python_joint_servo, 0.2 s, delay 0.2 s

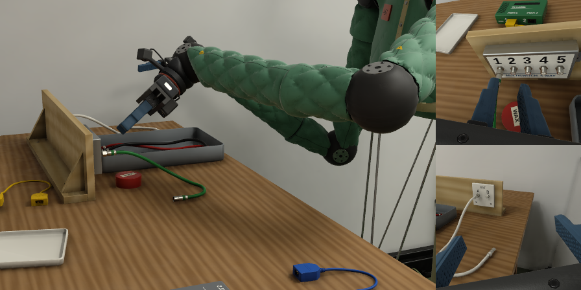R joints 1 16 14 124 57 -49 136, 725 -347 136, 91 41 -7, 41 -87 27, 110. L joints 68 44 -79 111 17 -93 -118, 856 228 125, 74 38 -55, 16 -90 -40, 24. Torso joints 642. Camera 975 1633 452, -21 -94 -25, -98 22 0
right.servo_j([0.018, 0.276, 0.250, 2.173, 0.990, -0.851, 2.368])
right.gripper.move(0.110)
left.servo_j([1.182, 0.762, -1.372, 1.943, 0.294, -1.626, -2.065])
left.gripper.move(0.024)
torso.move(0.642)

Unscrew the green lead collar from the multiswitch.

right.servo_j([0.017, 0.276, 0.251, 2.174, 0.990, -0.851, 2.368])
left.servo_j([1.257, 0.693, -1.573, 1.817, 0.143, -1.771, -2.325])
